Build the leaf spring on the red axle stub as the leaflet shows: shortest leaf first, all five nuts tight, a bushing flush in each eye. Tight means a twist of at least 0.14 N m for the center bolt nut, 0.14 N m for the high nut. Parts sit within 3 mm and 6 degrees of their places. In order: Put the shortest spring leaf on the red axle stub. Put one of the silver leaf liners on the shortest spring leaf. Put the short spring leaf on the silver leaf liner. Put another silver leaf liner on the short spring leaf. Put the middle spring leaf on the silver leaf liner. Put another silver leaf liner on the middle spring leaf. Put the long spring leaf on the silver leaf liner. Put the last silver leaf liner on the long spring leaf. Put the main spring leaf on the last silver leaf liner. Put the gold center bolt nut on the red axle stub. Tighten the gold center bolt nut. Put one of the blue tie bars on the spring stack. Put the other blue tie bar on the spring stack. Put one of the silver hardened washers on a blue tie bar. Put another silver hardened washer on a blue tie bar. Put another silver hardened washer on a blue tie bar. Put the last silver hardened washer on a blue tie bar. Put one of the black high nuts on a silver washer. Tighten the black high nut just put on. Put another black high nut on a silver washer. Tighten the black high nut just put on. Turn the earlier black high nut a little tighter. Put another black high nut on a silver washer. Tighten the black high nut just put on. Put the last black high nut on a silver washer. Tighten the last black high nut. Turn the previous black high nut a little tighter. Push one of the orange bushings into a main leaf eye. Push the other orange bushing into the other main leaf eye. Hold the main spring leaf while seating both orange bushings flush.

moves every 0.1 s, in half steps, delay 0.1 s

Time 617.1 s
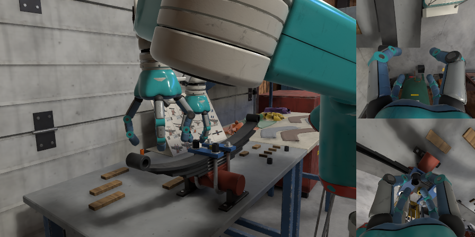C510 R511549446500600501573499568032t500478623i523500623m500523623r477500624e571497486 L489531374500600500600500510077t500545623i545500623m500455623r455500623e507490305

R502514499500464500500
hold
hold
hold
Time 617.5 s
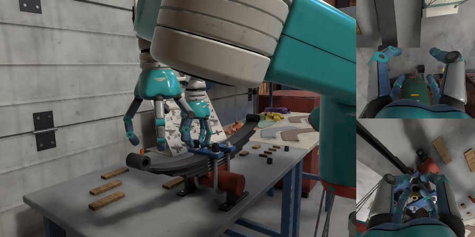C510 R511552446500600501556499583032t500478623i523500623m500523623r477500624e571499486 L489531374500600500600500510077t500545623i545500623m500455623r455500623e507490305

Rt500504500i495500500m500496500r506500499
R502496499498506501500
R502496499498514501500i495500500r506500500
R503496500500526500500t500504500i495500500m500496500r505500500
R503496500500546500500i495500500m500496500r505500500
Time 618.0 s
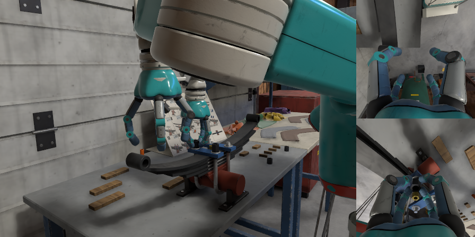C510 R511552446499600500562500578024t500482623i518500623m500519623r483500623e571499487 L489531374500600500600500510077t500545623i545500623m500455623r455500623e507490305

R500496500500564500500t500504501i495500500m500496501r505500500
R500496500500572500500t500499500i494500500m500496500r505500500
R502496499500572500500t500501499i498500499m500499499r503500499
R502496499500564500500t500509495i485500492m500486492r516500491
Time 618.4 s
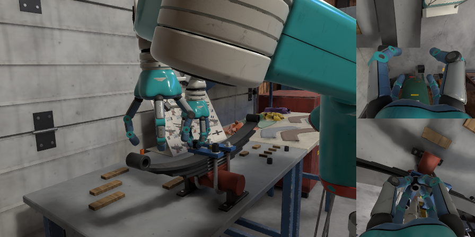C510 R511552446499600500591500541019t500483623i515500624m500516624r485500625e571499487 L489531374500600500600500510077t500545623i545500623m500455623r455500623e507490305

R500498500500554500500t500517491i476500484m500477486r525500483
R500496500500550500500t500516491i474500483m500477486r526500483
R500494500500550500500
R500494500500550500500
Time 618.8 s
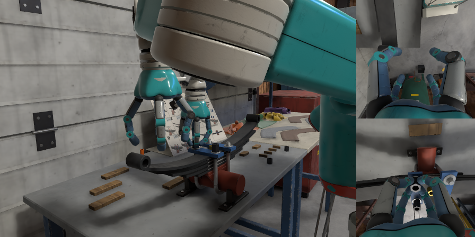C510 R511552446500600501600500495014t500486622i514500623m500514622r486500623e571499487 L489531374500600500600500510077t500545623i545500623m500455623r455500623e507490305

R502494499500550500500t500517490i473500481m500475484r528500480e500506500
R503494500500550500500t500519488i470500478m500473481r531500477
R500494500500550500500t500517489i472500480m500474483r529500479
R500494500500550500500t500515491i474500483m500477486r527500482
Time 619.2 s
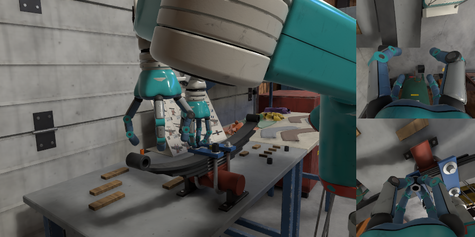C510 R511552446500600500593500462014t500487622i514500623m500514622r486500623e571500487 L489531374500600500600500510077t500545623i545500623m500455623r455500623e507490305

R503494500500550500500t500517490i471500480m500474483r529500479
R502494499500552500500t500519488i469500477m500472480r532500476
R500494500500548500500t500521487i468500475m500470478r533500474
R502494499500536500500
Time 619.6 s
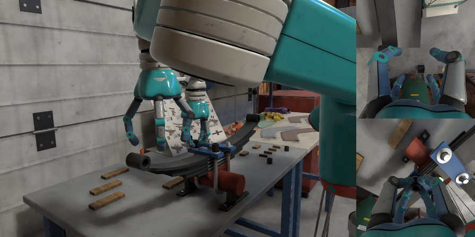C510 R511552446500600500569501428013t500487622i514500623m500514622r486500623e571499487 L489531374500600500600500510077t500545623i545500623m500455623r455500623e507490305

R502494499500524500500
R502498499500490500500
hold
hold
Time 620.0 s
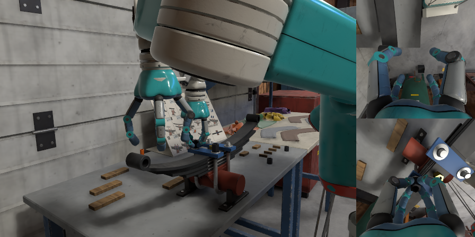C510 R511552446500600500568501426013t500487622i513500623m500514622r487500623e571499487 L489531374500600500600500510077t500545623i545500623m500455623r455500623e507490305

L502498499
hold
R502496499500504500500
R502496499500514500500
R502496499500520500500t500519488i470501478m500473481r531501478
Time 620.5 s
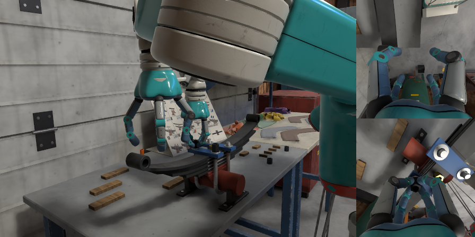C510 R511552446500600500566501424013t500487622i513500623m500514622r487500623e571499487 L489531374500600500600500509077t500545623i545500623m500455623r455500623e507490305

R502496499500520500500t500515491i475501483m500477486r526501483
R502496499500514500500t500517489i472501480m500475483r529501480
R502496499500508500500t500520487i469501477m500472480r532501476
Rt500521486i468501475m500471478r533501474
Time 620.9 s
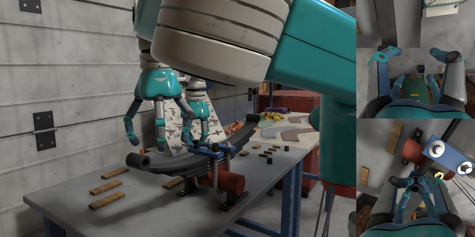C510 R511552446500600501556501417013t500487622i514500623m500514622r486500623e571499487 L489531374500600500600500510077t500545623i545500623m500455623r455500623e507490305

Ri468501475
Ri468501475r532501475
Rt500512493i480500488m500482489r520500488
Rt500501499i498500499m500498499r502500499
Rt500499500i501500500m500501500r499500500
Rt500498500i502500500m500502500r498500500
Rt500497500i503500500m500503500r497500500
Rt500495500i506500499m500505500r494500499
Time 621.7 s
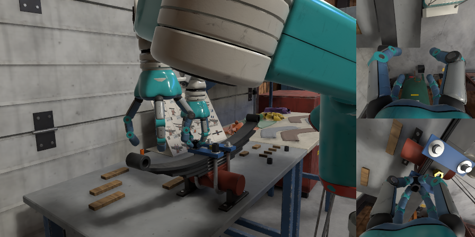C510 R511552446500600501555501417019t500484622i516500623m500516622r484500624e571499487 L489531374500600500600500510077t500545623i545500623m500455623r455500623e507490305

Rt500495500m500505500r494500499
Rt500497501i504500500m500504501r496500500
hold
Rt500499501
R503486500
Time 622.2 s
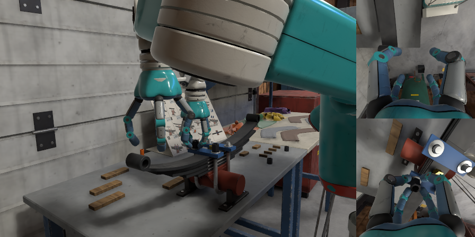C510 R511552446500600501555501417029t500479623i522500623m500521623r478500623e571499486 L489531374500600500600500510077t500545623i545500623m500455623r455500623e507490305

R507462505500498500500
R525444521500494500500
R556442547500488500500
R584450568500482500500
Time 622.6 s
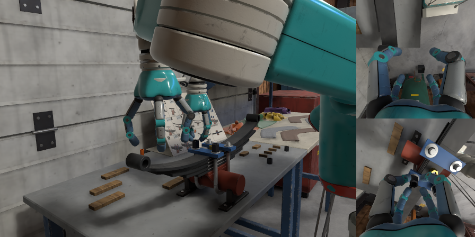C510 R513546448500600500557501418030t500478623i522500623m500521623r478500623e572496490 L489531374500600500600500510077t500545623i545500623m500455623r455500623e507490305

R596466576500480500500
R599476579500480500500
R600480581499480498500
R603480581499480498500
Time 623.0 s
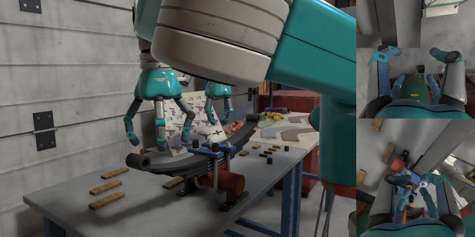C510 R532538464499600501568501427030t500478623i522500623m500521623r478500623e586492513 L489531374500600500600500509077t500545623i545500623m500455623r455500623e507490305

R603480581500480497500
R603480581500480497500
R600482581499480498500
R600484581500480500500
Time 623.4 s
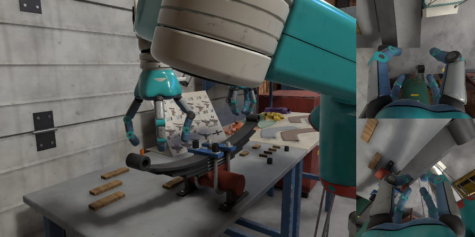C510 R555534482499600500578501438030t500478623i522500623m500521623r478500623e607491532 L489531374501600500600500510077t500545623i545500623m500455623r455500623e507490305

R600488581502480499500
R599498579502480499500
R594520573499480498500
R579550562499480498500
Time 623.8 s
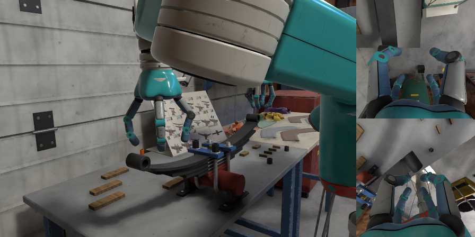C510 R576533500499600500587501450030t500478623i522500623m500521623r478500623e636490541 L489531374500600500600500510077t500545623i545500623m500455623r455500623e507490305

R553586542502480499500
R530612524502480499500
R516622513500480500500
R512616508500482500500
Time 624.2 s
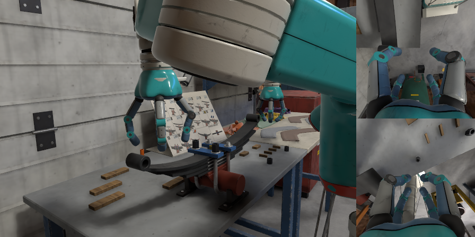C510 R589551511500600500593500464030t500478623i522500623m500521623r478500623e654496543 L490531374500600500600500510077t500545623i545500623m500455623r455500623e507490305

R510602502500484500500
R507578502500488500500
R504550502501492502500
R503526500501496502500e497508500
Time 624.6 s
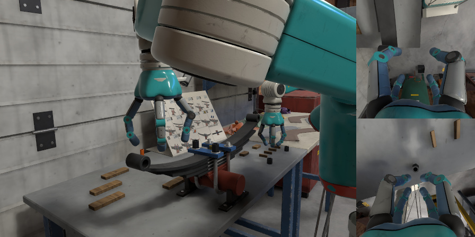C510 R591576512501600499597499477030t500478623i522500623m500521623r478500623e655508543 L489531374500600500600500510077t500545623i545500623m500455623r455500623e507490305

R502508499500498500500
hold
hold
hold
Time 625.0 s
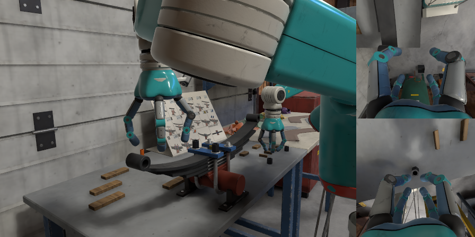C510 R591578512500600499598499478030t500478623i522500623m500521623r478500623e654508543 L489531374500600500600500510077t500545623i545500623m500455623r455500623e507490305

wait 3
R500502503500486500500t500498500i502500500m500502500r498500500
R498508504500472500500
R497520503500466500500m500502500
R497530503501468502500
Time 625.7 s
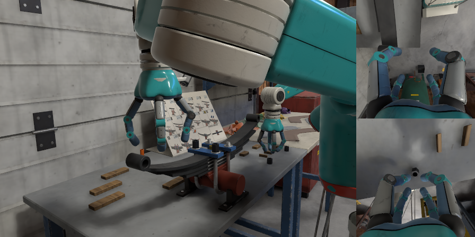C510 R590580513501600499600499492033t500477623i523500623m500523623r477500623e654509543 L489531374500600500600500510077t500545623i545500623m500455623r455500623e507490305

R498536501501480502500
R500534500
R502526499
R502518499
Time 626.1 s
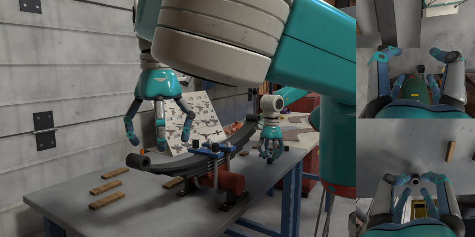C510 R590588513500600500600500505034t500476623i524500623m500524623r476500623e653513543 L489531374500600500600500510077t500545623i545500623m500455623r455500623e507490305

R502508499
hold
hold
Rt500505500i496500500m500496500r505500500
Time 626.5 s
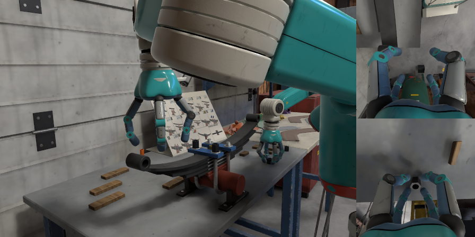C510 R590590513500600500600500504034t500476623i524500623m500524623r476500623e652515543 L489531374500600500600500510077t500545623i545500623m500455623r455500623e507490305

Ri495500500m500495500r506500500
Rt500506500i495500500m500495500r506500500
Rt500506500i495500500m500495500r506500500
Rt500505500i495500500m500495500r506500500
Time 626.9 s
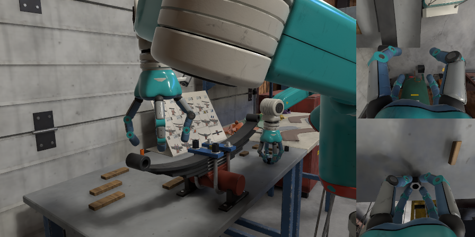C510 R590590513500600500600500504024t500482623i519500623m500519623r481500624e652515543 L489531374500600500600500510077t500545623i545500623m500455623r455500623e507490305

Rt500506500i495500500m500494500r506500500
Rt500501500i497500500m500499500r506500500
Rt500500499i500500499
Rt500505497i493500497m500492497r506500497
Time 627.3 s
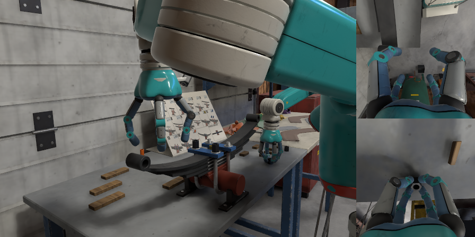C510 R590590513500600500600500504019t500485624i517500624m500517624r486500625e652515543 L489531374500600500600500510077t500545623i545500623m500455623r455500623e507490305

Rt500509496i488500494m500487494r510500494
hold
Ri489500495
hold
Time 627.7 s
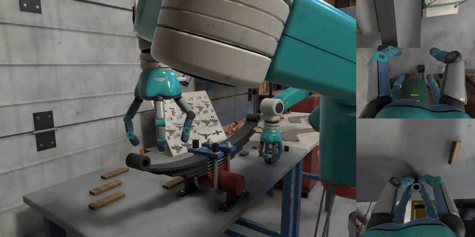C510 R590590513500600500600500504016t500486623i516500623m500516624r488500623e652515543 L489531374500600500600500510077t500545623i545500623m500455623r455500623e507490305

hold
R500472500i488500495r510500495
R500444500t500508496
R500412500i488500494m501488494r510500494
